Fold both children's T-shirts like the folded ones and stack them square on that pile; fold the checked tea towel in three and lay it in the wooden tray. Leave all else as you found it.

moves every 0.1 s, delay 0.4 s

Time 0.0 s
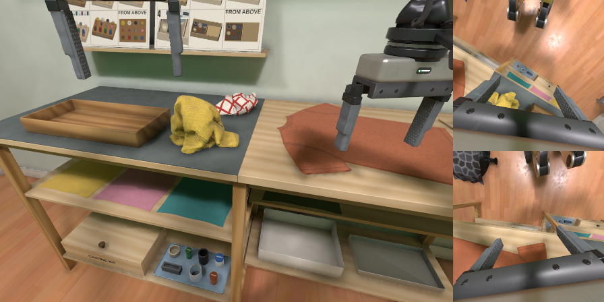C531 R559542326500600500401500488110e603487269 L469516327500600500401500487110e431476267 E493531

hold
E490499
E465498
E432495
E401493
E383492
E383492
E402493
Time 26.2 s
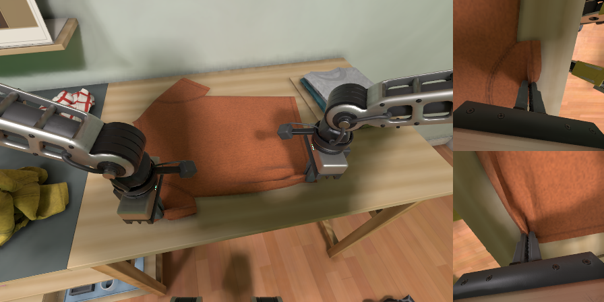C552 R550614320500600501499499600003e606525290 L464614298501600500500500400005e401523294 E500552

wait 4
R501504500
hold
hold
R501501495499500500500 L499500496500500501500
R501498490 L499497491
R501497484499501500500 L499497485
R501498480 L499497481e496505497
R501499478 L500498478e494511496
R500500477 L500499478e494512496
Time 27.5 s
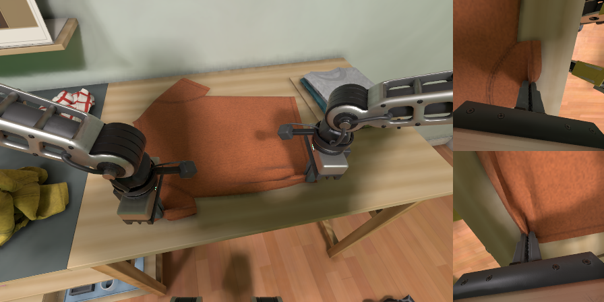C552 R550614320500600500499500600003e606525290 L464614297500600500500500400003e401523294 E500552

R500500477 L500499477e498509499
R500499477 L500499476e500505500
R500500480 L500500479
R499501485 L500500484
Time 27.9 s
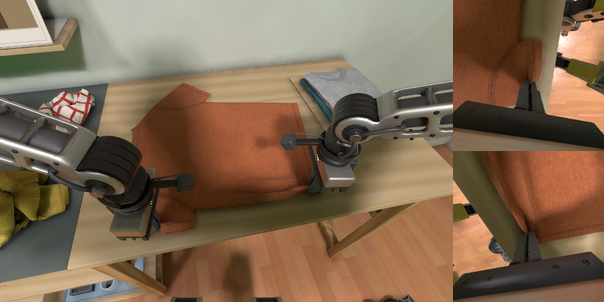C552 R550614312500600500500500600003e609525287 L464613290500600501500501400003e400525293 E500552

R499500492 L500500492
R500500497 L500500497499499500500
hold
L500500501500500500500
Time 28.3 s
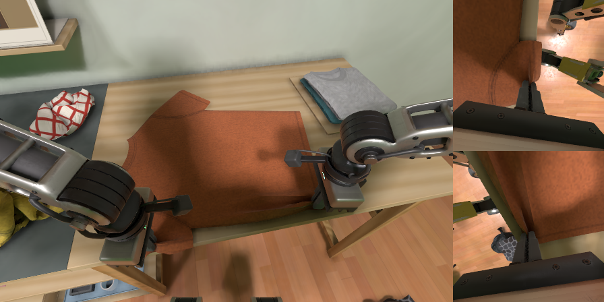C552 R550614302500600500500500600003e612525284 L463613280500600501500501400003e399528293 E500552

hold
hold
R500497501498500500500 L500493501499500500500
R500494501497500501500 L500484502497500500500
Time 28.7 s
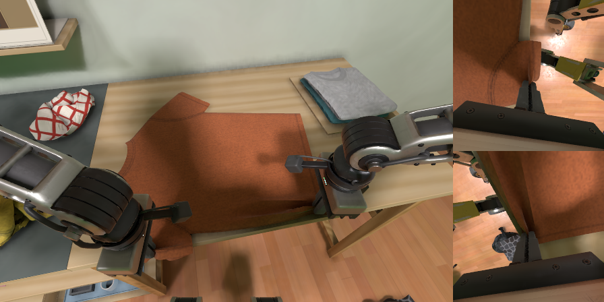C552 R550613300500600500500500600003e612525284 L464613278500600500500500400003e399529293 E500552

R500492502496500500500 L500477506495501500500
R501491503495500500500 L500473509495501500500
R500491505494500500500 L500472513495500500500
R500491505494500500500 L500474516494500501500
R500492506494500500500 L500477520494500501500
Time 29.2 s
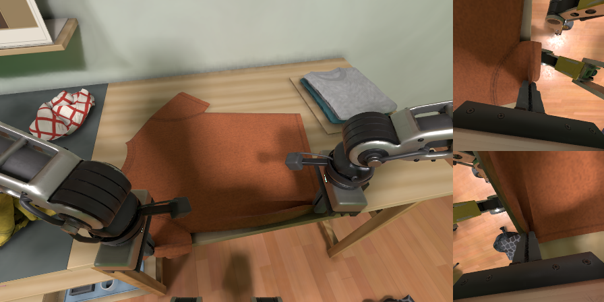C552 R550612300500600497500503600003e612525284 L464609279500600498500498400003e398526292 E500552

R500493507495500500500 L501479523494501500500
R500494507495500500500 L501482525495501500500e502489500
R500495508495500500500 L500485527495500500500e505491502
R501496508495500500500 L500487528495500500500
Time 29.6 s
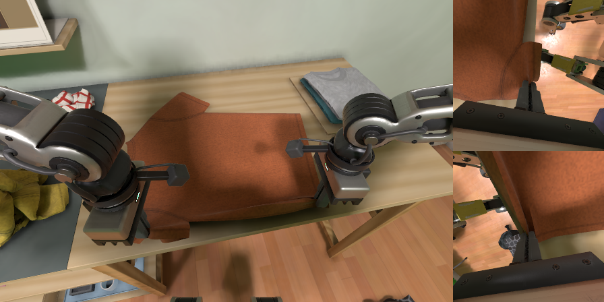C552 R550608302500599489500511599003e611523285 L464598284500600490500490400003e396518289 E500552

R500497508495500500500e494496506 L501489529495500500500
R500497509495500500500 L500493530495500500500
R500498509495500500500 L500496531495500500500
R500499509495500500500 L501498531496500500500
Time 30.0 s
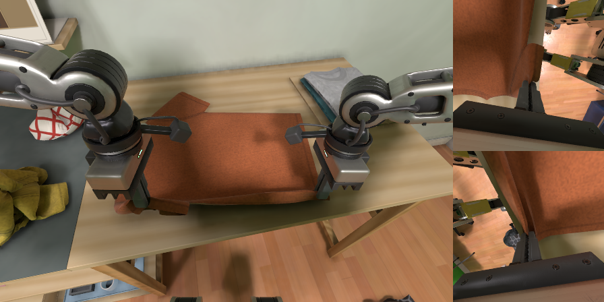C552 R550606305500599483500517599003e610522286 L464590293499599483499483401003e397514289 E500552

R500500509495500500500 L501501531496500501500
R501501509495500500500 L500504531495500500500
R500501509495500500500 L500507530495500500500
R500501509495501500500 L500509530496500500500
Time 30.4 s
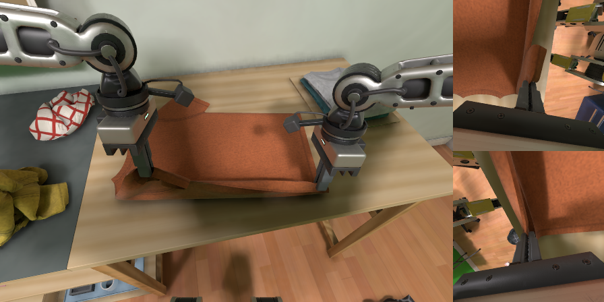C552 R550604309500597475500525597003e607521289 L464586308500597475499475403003e401514292 E500552

R500502508495501500500 L501511528495500500500
R501504508495500500500 L500515527495501500500
R500505508494500500500 L500519526495501500500
R500505506494500500500 L500521522495500501500
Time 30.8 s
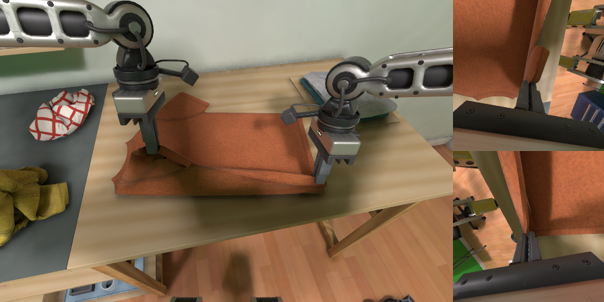C552 R550604312500595469500531595003e604523292 L464587319500595468499468405003e408517298 E500552

R500506505495500500500 L500523518495500501500
R500507503495500500500 L500526514495500500500
R500508503494500500500 L500528511495500500500
R500507502495500500500 L500525508496500500500
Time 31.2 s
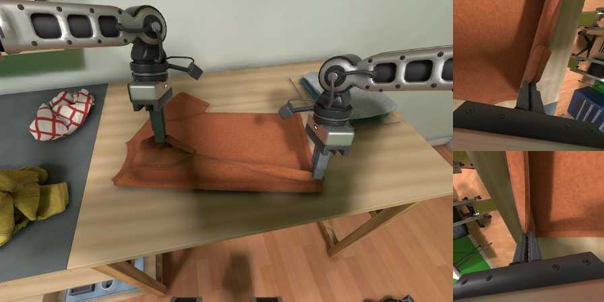C552 R550606316499592461501539592003e600525295 L464592331500592461498461408003e418524303 E500552

R500506501496500500500 L500520505497500500500
L500511502
hold
hold
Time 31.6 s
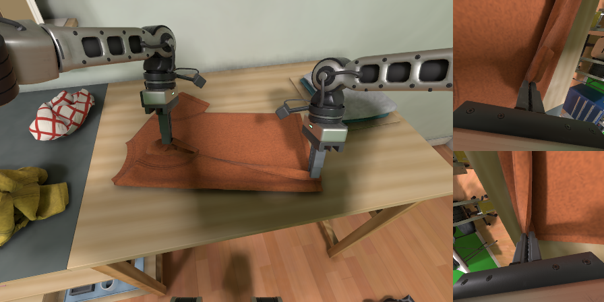C552 R550609318499588453501547588003e596528298 L464604339499588453499453412003e429533307 E500552

hold
hold
hold
hold
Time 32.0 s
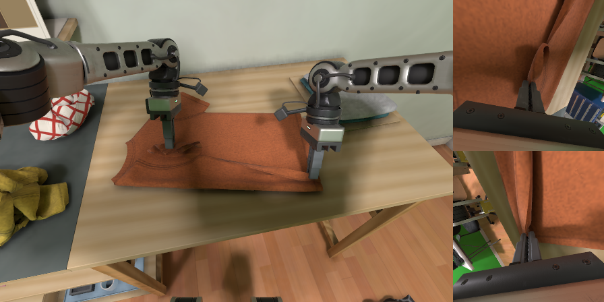C552 R550610318499586450501550586003e595530299 L464610340499587450498450413003e434538307 E500552

hold
R500498499 L500494498
R500496498 L499489496
R500495497 L499487494
R501496496 L500489492499499500500
R501499495 L500497490
R500501495 L500505490e494496499
